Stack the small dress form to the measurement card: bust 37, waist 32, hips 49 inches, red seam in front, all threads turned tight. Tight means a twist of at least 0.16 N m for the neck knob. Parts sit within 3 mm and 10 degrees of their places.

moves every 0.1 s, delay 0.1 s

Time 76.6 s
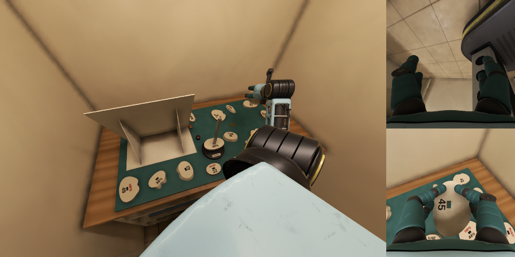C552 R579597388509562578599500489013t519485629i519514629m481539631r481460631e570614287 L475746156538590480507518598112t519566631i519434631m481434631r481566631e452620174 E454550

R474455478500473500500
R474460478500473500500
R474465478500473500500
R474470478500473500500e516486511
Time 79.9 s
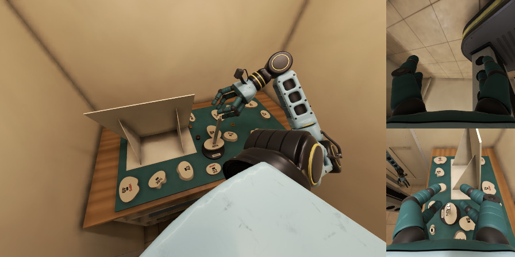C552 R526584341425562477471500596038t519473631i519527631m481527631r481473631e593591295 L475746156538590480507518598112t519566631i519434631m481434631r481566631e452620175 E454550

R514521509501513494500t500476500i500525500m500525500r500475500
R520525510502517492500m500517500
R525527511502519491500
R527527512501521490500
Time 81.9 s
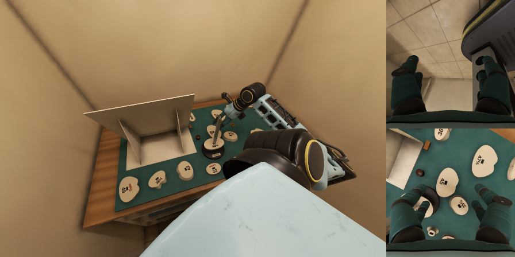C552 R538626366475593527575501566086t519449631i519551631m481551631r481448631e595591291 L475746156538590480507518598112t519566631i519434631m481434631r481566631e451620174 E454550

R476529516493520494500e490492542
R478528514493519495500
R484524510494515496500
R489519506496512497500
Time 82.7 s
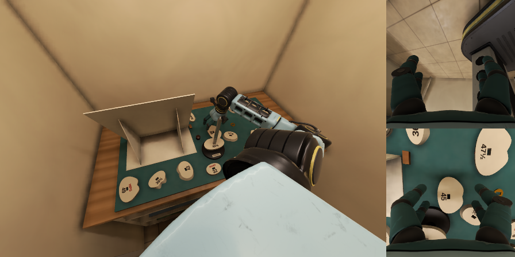C552 R530638372490597522591500542086t519449631i519551631m481551631r481448631e590589306 L475746156538590480507518598112t519566631i519434631m481434631r481566631e451620173 E454550

R499499500500500500500
hold
hold
R500508499
R500517498
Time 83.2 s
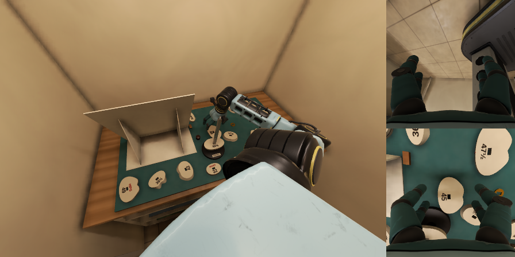C552 R530638372490597522591500542086t519449631i519551631m481551631r481448631e590589306 L475746156538590480507518598112t519566631i519434631m481434631r481566631e451620173 E454550

R500525498
R500529499
R499526499
R499522499t500505500i500495500m500495500r500505500
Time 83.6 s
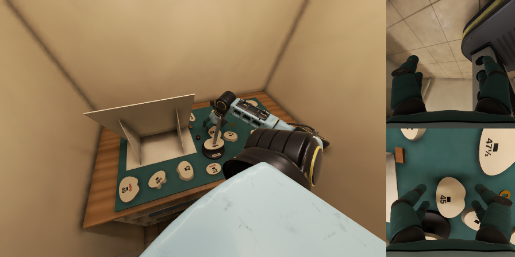C552 R530645372490597521591500542086t519449631i519551631m481551631r481448631e589590306 L475746156538590480507518598112t519566631i519434631m481434631r481566631e451620173 E454550

R500514499t500511500i500489500m500489500r500511500
R500508499t500511500i500489500m500489500r500511500
Rt500511500i500489500m500489500r500511500
Rt500511500i500489500m500501500r500499500
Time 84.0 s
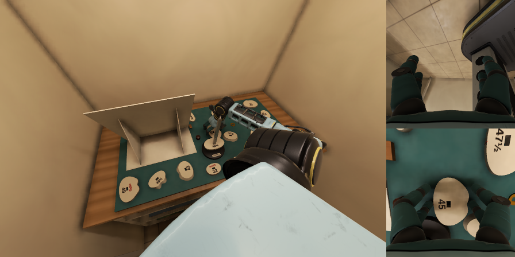C552 R530651372490597521591500542069t519458631i519543631m481544631r481456631e588592305 L475746156538590480507518598112t519566631i519434631m481434631r481566631e451620173 E454550

Rt500512500i500488500
Rt500511500i500488500
Rt500500499i500498499m500496500r500504500
Rt500504498i500493498m500486499r500514499
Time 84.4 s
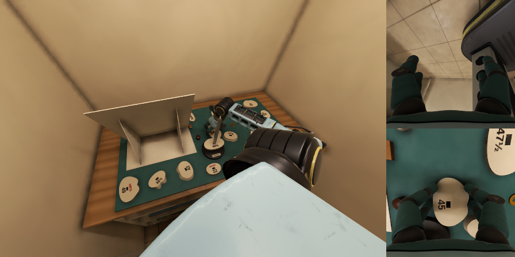C552 R530651372490597522591500542043t519471632i519531631m481544631r481456631e588592305 L475746156538590480507518598112t519566631i519434631m481434631r481566631e451620173 E454550

R500498499t500504498i500494498m500486499r500514499
R500495500t500505499i500494499m500487499
R499491499e502495502
R499488499
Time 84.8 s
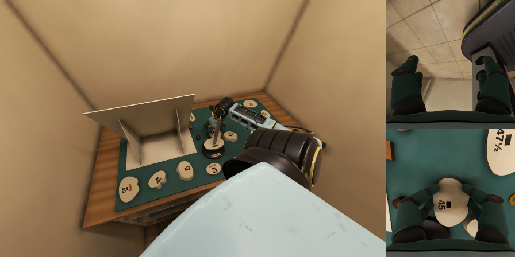C552 R530651372490597522591500542039t519472630i519527630m481542631r481458631e588592305 L475746156538590480507518598112t519566631i519434631m481434631r481566631e451620173 E454550

R500486499
R500487499
R500490499
hold
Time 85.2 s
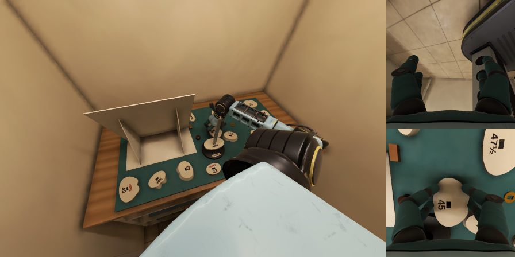C552 R530647372490597522591500542039t519472630i519527630m481542631r481458631e589590305 L475746156538590480507518598112t519566631i519434631m481434631r481566631e452620174 E454550

hold
hold
hold
R505491505500496500500
R512483511500492500500
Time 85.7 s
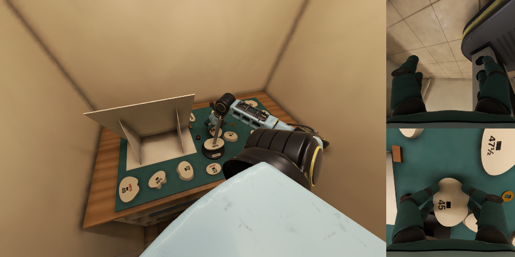C552 R530646372490597522591500542039t519472630i519527630m481542631r481458631e589590306 L475746156538590480507518598112t519566631i519434631m481434631r481566631e452620174 E454550

R521478521500486500500
R527479528501482500500
R526483532501479499500
R520487532500477499500
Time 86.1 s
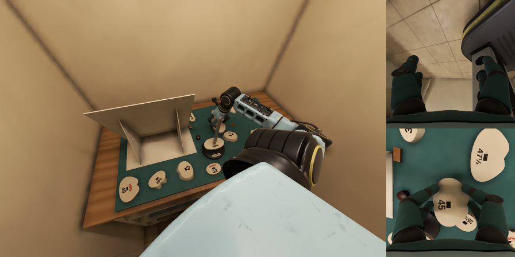C552 R535640377487597520585500553039t519472630i519527630m481542631r481458631e590588307 L475746156538590480507518598112t519566631i519434631m481434631r481566631e452620174 E454550

R507490527500476499500
R494493520500476500500e494483523
R478496511501476500500e493483522
R466498503501477500500
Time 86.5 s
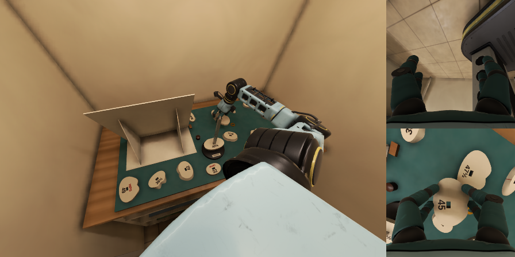C552 R539637386483597516568500573039t519472630i519527630m481542631r481458631e589583313 L475746156538590480507519598112t519566631i519434631m481434631r481566631e451620174 E454550

R457500496501478500500
R454501491500480500500
R461503490500483500500
R471505490500487500500
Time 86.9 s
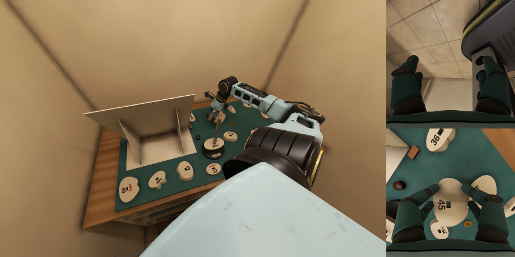C552 R527637387479597512548500588039t519472630i519527630m481542631r481458631e585578320 L475746156538590480507519598112t519566631i519434631m481434631r481566631e452620174 E454550

R483511493
R492519495500496501500
R497526498
R499529499
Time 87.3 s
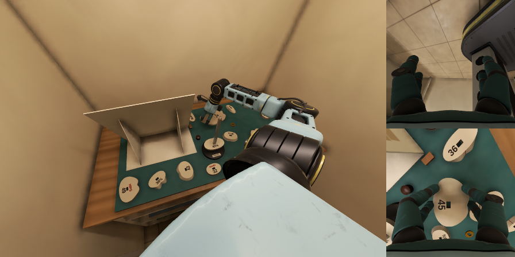C552 R520640384479597509537500593039t519472630i519527630m481542631r481458631e583577323 L475746156538590480507519598112t519566631i519434631m481434631r481566631e452620174 E454550

R500526499
R500521498t500503500i500497500m500490500r500509500
Rt500501500i500499500m500497500r500503500
R500504499t500499500i500501500m500501500r500499500
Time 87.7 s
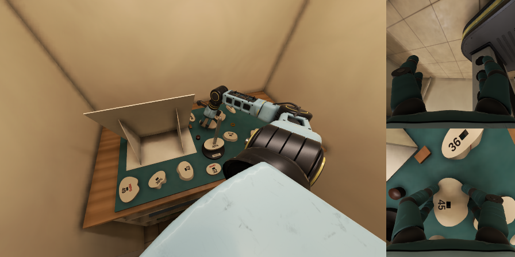C552 R520649384478597509537500593039t519472630i519527630m481543631r481458631e581581322 L475746156538590480507519598112t519566631i519434631m481434631r481566631e452620174 E454550

Rt500496500i500504500m500503500r500497500
Rt500494500i500506500m500505500r500495500
Rt500479501i500521501m500517500r500483500
Rt500480501i500521501m500514500r500487500
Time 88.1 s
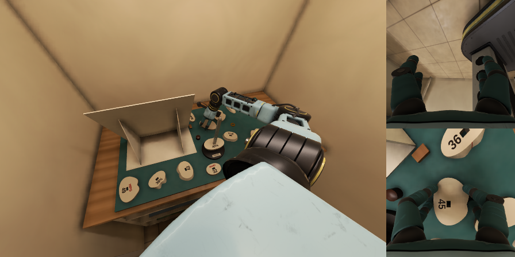C552 R520650384478597509537500593048t519467631i519531631m481547631r481454631e581582322 L475746156538590480507519598112t519566631i519434631m481434631r481566631e452620174 E454550

Rt500485500i500517500m500507500r500494500
Rm500497499r500503499
R499493499m500494500r500505500
R499482499
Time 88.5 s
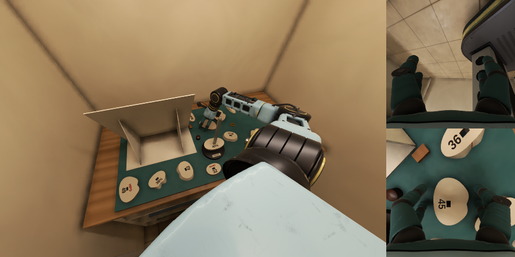C552 R520650384478597509537500593084t519449631i519550631m481556631r481445631e581582322 L475746156538590480507519598112t519566631i519434631m481434631r481566631e452620174 E454550

R500473498501500504500
R501469498504500510500m500499500e517489489
R502471497506500515500e521500478 Le500500500
R503476497508500519500e520512470
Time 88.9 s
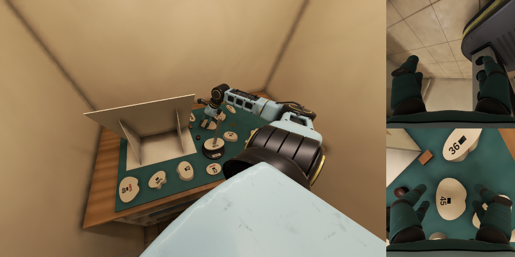C552 R520643384472595511537500593086t519449631i519551631m481552631r481448631e585579320 L475746156539590480507518598112t519566631i519434631m481434631r481566631e452620174 E454550

R504481497509501520500
R505485498509501521500
R506488498509501521500
R506491498509501522500
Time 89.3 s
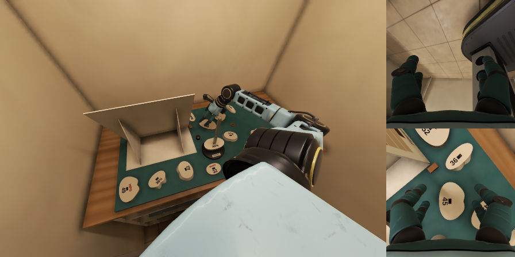C552 R520636384452586519537500593086t519449631i519551631m481552631r481448631e590586309 L475746156538590480507519598112t519566631i519434631m481434631r481566631e451620173 E454550

R505495498509501521500
R504499498509501519500
R503502498508501516500
R502505498506500513500
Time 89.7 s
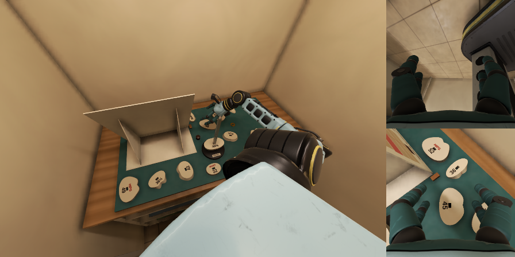C552 R521634384436572526538500592086t519449631i519551631m481552631r481448631e590593300 L475746156538590480507518598112t519566631i519434631m481434631r481566631e451620173 E454550

R502506498504500510500
hold
R500502499
hold
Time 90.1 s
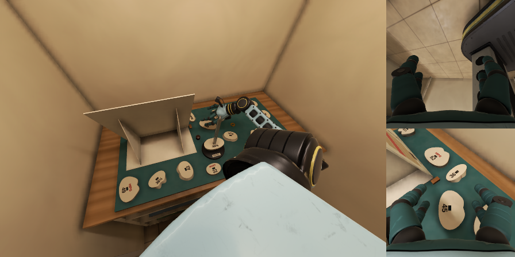C552 R522636383428562530538500592086t519449631i519551631m481552631r481448631e588598295 L475746156538590480507518598112t519566631i519434631m481434631r481566631e451620173 E454550

hold
R499508500
R499517500
R500526500
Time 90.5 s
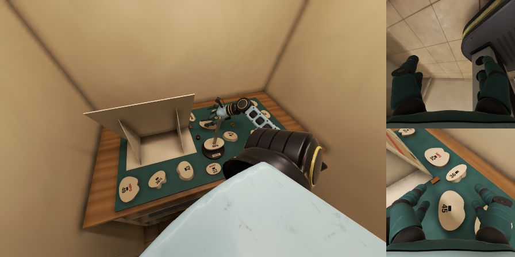C552 R522638383427561530538500592086t519449631i519551631m481552631r481448631e587599295 L475746156538590480507518598112t519566631i519434631m481434631r481566631e451620174 E454550

R500530500
R500528500
R500523499t500506500i500494500m500495500r500505500
R500515499t500512500i500488500m500489500r500511500
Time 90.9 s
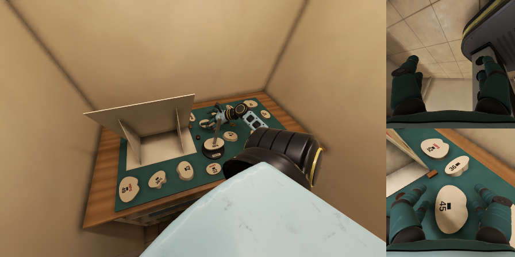C552 R522646384427561530538500592086t519449631i519551631m481552631r481448631e585601295 L475746156538590480507518598112t519566631i519434631m481434631r481566631e451620173 E454550

Rt500512500i500488500m500489500r500511500
R500504499t500511500i500489500m500489500r500511500
Rt500512500i500488500m500502500r500500499
Rt500512500i500488500r500498500
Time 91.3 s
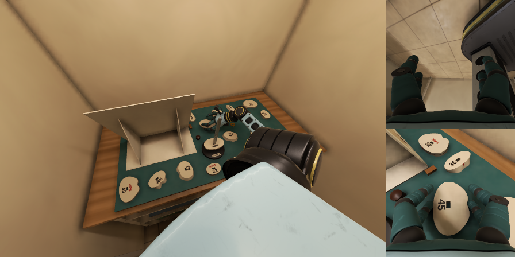C552 R522649383427561530538500592059t519463631i519538631m481543631r481457631e584603295 L475746156538590480507518598112t519566631i519434631m481434631r481566631e451620173 E454550

R499499500t500507500i500488500
Rt500500499i500498499m500494500r500506500
Rt500504499i500494498m500486499r500515499
R500497500i500495498m500486499
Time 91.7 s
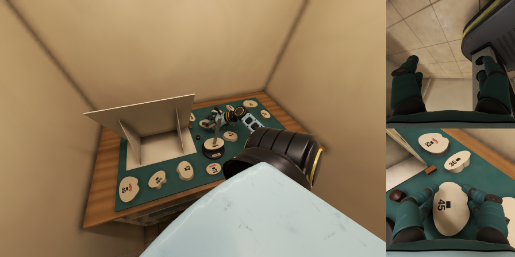C552 R522649383427562530538500592040t519471631i519528631m481543631r481457631e584603295 L475746156538590480507518598112t519566631i519434631m481434631r481566631e451620174 E454550

R500495499i500495499m500487499r500513499
R500491499
R499489499
R499487499
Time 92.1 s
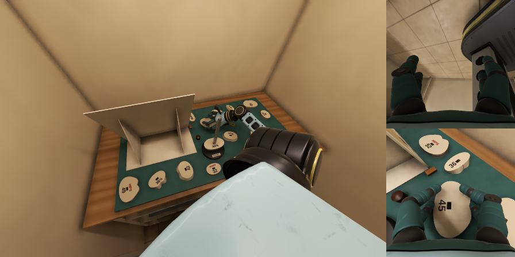C552 R522648384427562530538500592031t519476630i519523630m481540631r481460631e584602295 L475746156538590480507518598112t519566631i519434631m481434631r481566631e451620173 E454550

R499487499
R500490499
hold
hold
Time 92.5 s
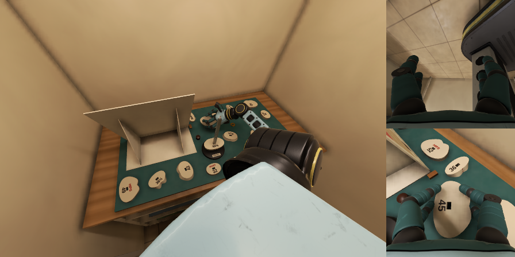C552 R522644383427562530538500592031t519476630i519523630m481540631r481460631e585601295 L475746156538590480507518598112t519566631i519434631m481434631r481566631e451620173 E454550

hold
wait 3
R499487499
R499473499500499500500e509489503
R499456498500497500500
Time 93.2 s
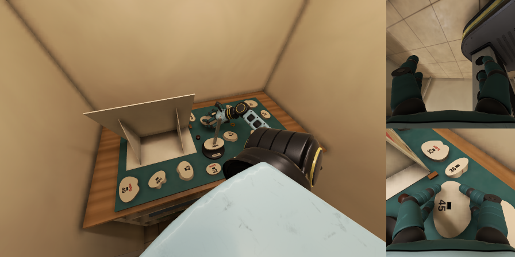C552 R522641383427562530538500592031t519476630i519523630m481540631r481460631e586600295 L475746156538590480507519598112t519566631i519434631m481434631r481566631e451620173 E454550

R500445497500496500500
R500438495499496500500
R499433493499495500500
R499432490499494500500
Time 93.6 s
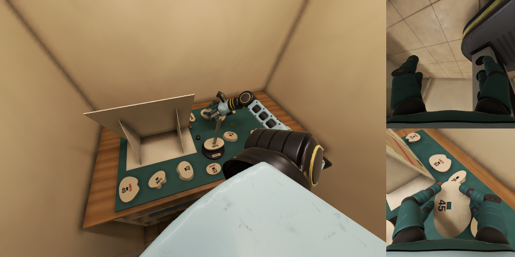C552 R522623382426562527534501594031t519476630i519523630m481540631r481460631e590594297 L475746156538590480507518598112t519566631i519434631m481434631r481566631e451620174 E454550

R499431488499493500500
R500432486499492500500
R500432483498491500500e506481515
R500433479498489499500
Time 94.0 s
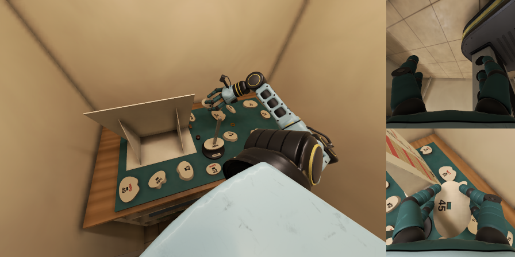C552 R522604379425562521528501596031t519476630i519523630m481540631r481460631e592591299 L475746156538590480507519598112t519566631i519434631m481434631r481566631e451620174 E454550

R500435475498488499500
R501438470498486499500
R501442464497484500500
R502451456497481499500
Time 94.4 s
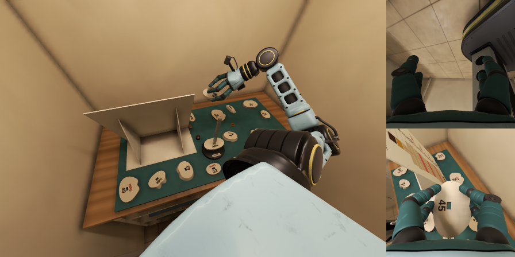C552 R522583371424564510516503599031t519476630i519523630m481540631r481460631e593585304 L475746156538590480507519598112t519566631i519434631m481434631r481566631e451620174 E454550

R502464450496478499500
R502483447496476498500
R502501447496475498500e502503493
R502518452496476498500
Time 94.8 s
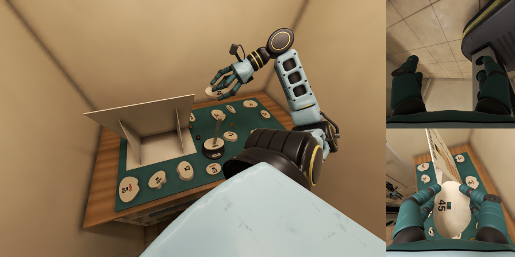C552 R523573355425565490493507600031t519476630i519523630m481540631r481460631e593583307 L475746156538590480507518598112t519566631i519434631m481434631r481566631e451620174 E454550

R502529458496478498500
R501532469497482498500e505505484
R501528480498486499500e508497487
R500519489
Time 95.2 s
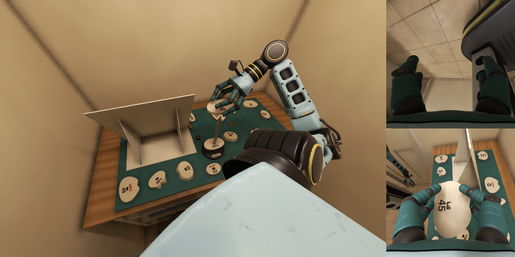C552 R524582341431566470469511595031t519476630i519523630m481540631r481460631e595585301 L475746156538590480507518598112t519566631i519434631m481434631r481566631e452620174 E454550

hold
hold
hold
hold
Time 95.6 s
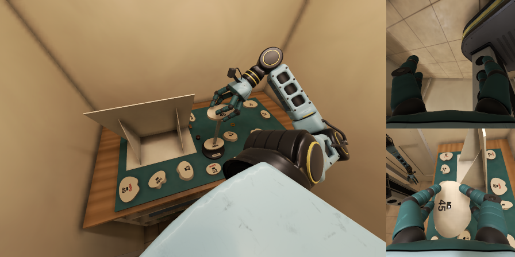C552 R524585340432566467466511593031t519476630i519523630m481540631r481460631e596584300 L475746156538590480507518598112t519566631i519434631m481434631r481566631e451620174 E454550

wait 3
R500500498
R500501497500499499500
R500502497
R500502498
R500503499500500500500
